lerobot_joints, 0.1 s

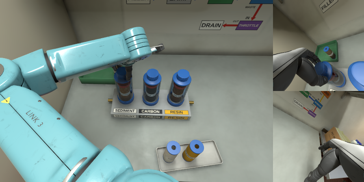R joints 95 37 -89 124 53 -89 87, 461 -106 258, 0 0 -100, 100 0 0, 96, tips 15 -12 123, 21 106 124, 4 106 125. L joints 77 91 -79 121 50 -91 102, 381 524 221, 0 0 -100, -34 -94 0, 51, tips 15 -14 124, 21 -79 125, 4 -80 125. Torso joints 351. Base. Camera 70 256 671, 48 32 -82, 53 -85 -2
{"right_j1.pos": 95.2, "right_j2.pos": 36.6, "right_j3.pos": -89.2, "right_j4.pos": 123.6, "right_j5.pos": 53.4, "right_j6.pos": -88.7, "right_j7.pos": 87.2, "right_grip.pos": 100, "right_thumb_x.pos": 15.0, "right_thumb_y.pos": -12.0, "right_thumb_z.pos": 123.1, "right_index_x.pos": 21.2, "right_index_y.pos": 105.6, "right_index_z.pos": 124.3, "right_middle_x.pos": 4.0, "right_middle_y.pos": 106.3, "right_middle_z.pos": 125.3, "left_j1.pos": 77.3, "left_j2.pos": 91.3, "left_j3.pos": -79.2, "left_j4.pos": 120.7, "left_j5.pos": 50.1, "left_j6.pos": -90.6, "left_j7.pos": 101.7, "left_grip.pos": 53, "left_thumb_x.pos": 14.9, "left_thumb_y.pos": -13.8, "left_thumb_z.pos": 124.3, "left_index_x.pos": 21.2, "left_index_y.pos": -79.4, "left_index_z.pos": 125.2, "left_middle_x.pos": 4.1, "left_middle_y.pos": -79.6, "left_middle_z.pos": 125.5, "t1.pos": 350.7, "forward.pos": 0.0, "left.pos": 0.0, "turn_left.pos": 0.0}

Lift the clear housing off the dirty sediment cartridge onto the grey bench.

{"right_j1.pos": 95.5, "right_j2.pos": 36.6, "right_j3.pos": -89.1, "right_j4.pos": 123.6, "right_j5.pos": 53.7, "right_j6.pos": -88.9, "right_j7.pos": 87.2, "right_grip.pos": 100, "right_thumb_x.pos": 15.0, "right_thumb_y.pos": -12.0, "right_thumb_z.pos": 123.1, "right_index_x.pos": 21.2, "right_index_y.pos": 105.6, "right_index_z.pos": 124.3, "right_middle_x.pos": 4.0, "right_middle_y.pos": 106.3, "right_middle_z.pos": 125.3, "left_j1.pos": 77.9, "left_j2.pos": 100.6, "left_j3.pos": -81.5, "left_j4.pos": 123.0, "left_j5.pos": 51.5, "left_j6.pos": -68.5, "left_j7.pos": 76.4, "left_grip.pos": 53, "left_thumb_x.pos": 15.1, "left_thumb_y.pos": -13.5, "left_thumb_z.pos": 124.3, "left_index_x.pos": 21.1, "left_index_y.pos": -79.6, "left_index_z.pos": 125.2, "left_middle_x.pos": 4.1, "left_middle_y.pos": -79.8, "left_middle_z.pos": 125.5, "t1.pos": 348.9, "forward.pos": 0.1, "left.pos": -0.1, "turn_left.pos": 0.0}
